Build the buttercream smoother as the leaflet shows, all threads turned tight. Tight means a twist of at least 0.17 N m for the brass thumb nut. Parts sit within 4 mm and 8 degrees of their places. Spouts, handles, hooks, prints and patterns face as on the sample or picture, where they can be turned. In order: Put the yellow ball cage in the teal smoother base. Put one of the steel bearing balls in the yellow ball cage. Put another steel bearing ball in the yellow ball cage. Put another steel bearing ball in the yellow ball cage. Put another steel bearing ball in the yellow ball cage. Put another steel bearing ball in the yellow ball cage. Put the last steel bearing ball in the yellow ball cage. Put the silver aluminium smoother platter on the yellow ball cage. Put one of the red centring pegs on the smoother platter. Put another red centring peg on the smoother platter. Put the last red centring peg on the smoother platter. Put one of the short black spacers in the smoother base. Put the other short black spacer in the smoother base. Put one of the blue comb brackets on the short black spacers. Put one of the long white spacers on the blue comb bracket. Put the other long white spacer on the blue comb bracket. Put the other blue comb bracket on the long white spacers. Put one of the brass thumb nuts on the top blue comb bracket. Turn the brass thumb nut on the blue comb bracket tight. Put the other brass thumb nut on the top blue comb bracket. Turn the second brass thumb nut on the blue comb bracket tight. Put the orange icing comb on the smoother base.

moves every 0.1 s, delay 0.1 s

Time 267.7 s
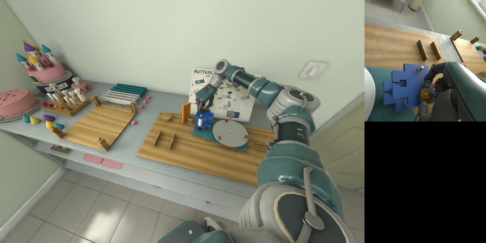C546 R530612377501600499413501452011t516527606i524563608m507543570r490540562l479540555e584561319 E471546

R500499500501537501500t504515493i501484491m500500497r500500497l500500498
R500499500500537501500t504517492i503482490m500500497l500500498
R500499500500536501500t505518491i504480488m500500497r499501498l500501498
R501498500500536500500t504520490i504479487
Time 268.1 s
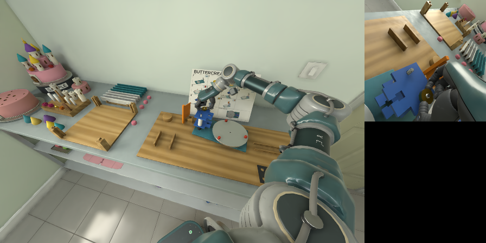C546 R530612377501600499400501500010t516528606i518563608m507543566r491540558l479540553e595560311 E471546

R501498500500537500500t504521489m500501498r500501499l500501499
R501498500500537500500t504521489r500501499l500501499
R501498500501537501500i503479487m500501499
R501498500501537500500
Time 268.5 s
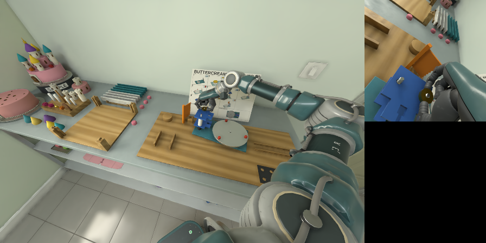C546 R531612378501600499412501548010t515529606i519563608m507544563r490541557l478541551e601559303 E471546

R501498500500537500500r500501499
R502498500500537500500
R502498500500537500500
R502499500500538500500
